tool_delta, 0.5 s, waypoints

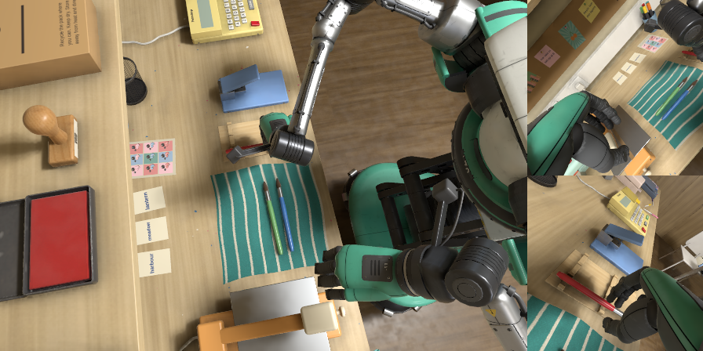R 17 822 380, 0 100 -1, -19 2 98, 21, tips 15 29 125, 23 65 126, 6 64 126, -10 40 66, -22 39 59. L 138 637 76, 0 100 0, 99 0 -11, 33, tips 15 -23 124, 21 -71 125, 4 -71 125, -12 -72 122, -27 -74 109. Base. Camera 1651, 0 94 35, 100 0 0

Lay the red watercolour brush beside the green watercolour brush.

R527528534500500500499t500500500i500500500m500500500r500500500l500500500 L500500500t500500500i500500500m500500500r500500500l500500500 B500500500
